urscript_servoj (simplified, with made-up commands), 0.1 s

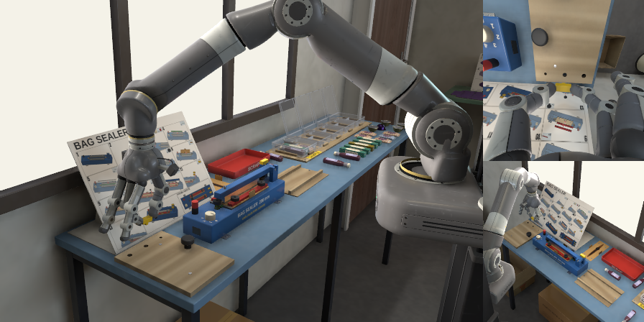R joints -7 49 8 78 -25 63 -73, 702 136 88, 0 0 -100, 29 96 0, 25, tips 0 -26 175, 30 95 176, 0 22 177, -30 103 174. Torso joints 770. Base. Camera 196 1032 595, 27 -90 -34, -96 -29 3
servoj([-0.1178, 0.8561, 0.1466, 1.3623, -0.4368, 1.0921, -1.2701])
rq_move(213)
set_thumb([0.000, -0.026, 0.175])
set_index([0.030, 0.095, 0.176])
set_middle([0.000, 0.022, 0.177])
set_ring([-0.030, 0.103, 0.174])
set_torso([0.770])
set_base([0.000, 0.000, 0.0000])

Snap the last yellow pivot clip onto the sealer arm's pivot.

servoj([-0.0721, 0.7812, 0.1518, 1.4421, -0.4301, 1.0876, -1.3041])
rq_move(237)
set_thumb([0.000, -0.009, 0.169])
set_index([0.030, 0.094, 0.177])
set_middle([0.000, 0.000, 0.167])
set_ring([-0.030, 0.108, 0.170])
set_base([0.000, 0.000, 0.0002])
